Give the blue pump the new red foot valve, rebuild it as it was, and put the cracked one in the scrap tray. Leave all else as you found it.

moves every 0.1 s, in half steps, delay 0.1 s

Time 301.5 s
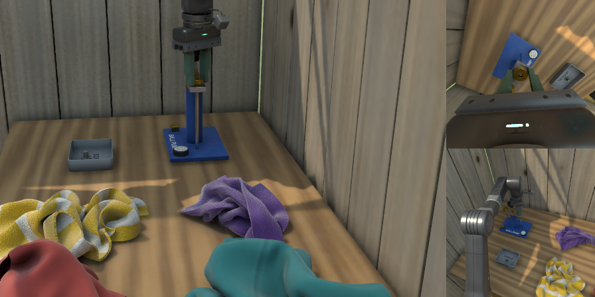C522 R489601605500600500435500424034e401522583

R499498498500488500500
R499498498
hold
hold
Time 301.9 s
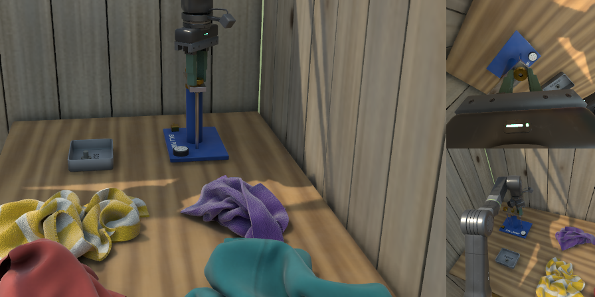C522 R488601605500600500446500416028e401522583

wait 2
R499498498500524500500
R499498498500548500500
R499498498500556500500
R499498498500554500500
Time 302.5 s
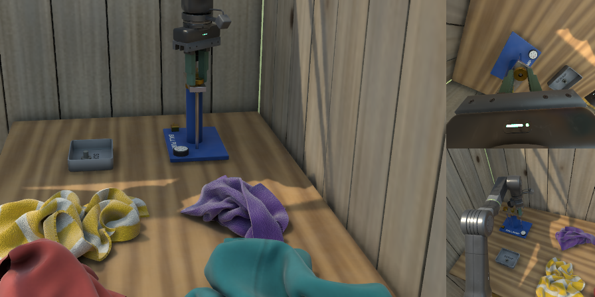C522 R488601605500600500430500429028e401522583

R499498498500488500500
hold
R497498499
hold
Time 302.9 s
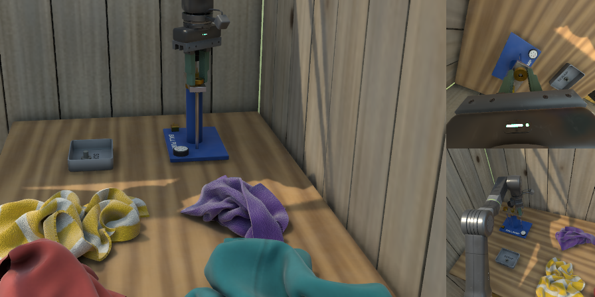C522 R489601605500600500429500429028e401522583

hold
R497498499500500500510
R497498499500500500506
hold
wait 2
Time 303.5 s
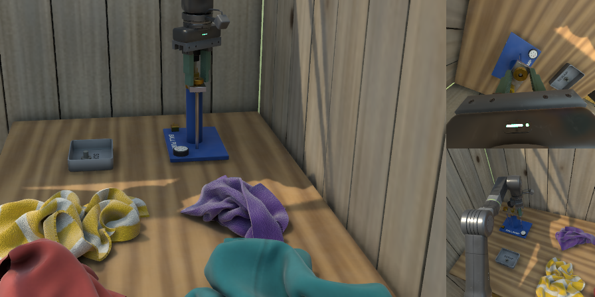C522 R488601605500600500430500429038e401522583

hold
R499498498500496500500
R499498498502484499500
R498500497502472499485
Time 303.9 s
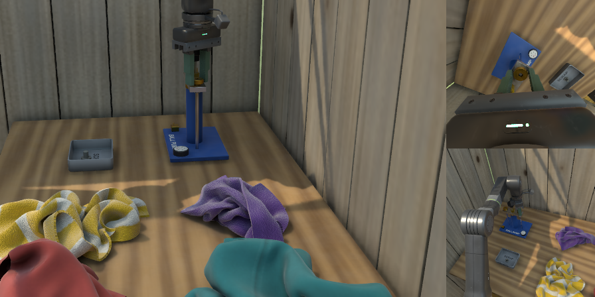C522 R488601605500600500432500427034e401522583

R498498497500474500500
R499498498500484500500
R497498499500502500500
R497498499500518500500
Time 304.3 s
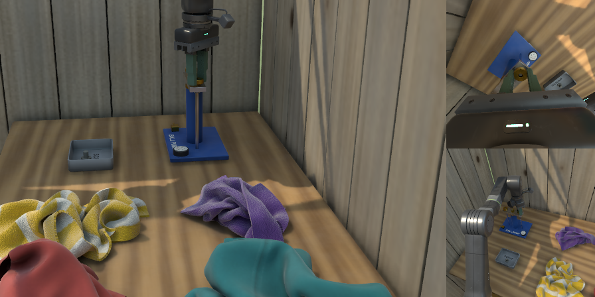C522 R488601605500600500443500418027e401522583

R497498499500526500490
R499498498500528500500
hold
hold
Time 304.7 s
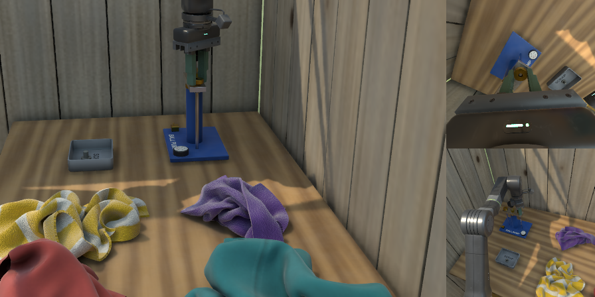C522 R488601605500600500432500426027e401522583

R497498499500506500510
R497498499500506500508
hold
hold
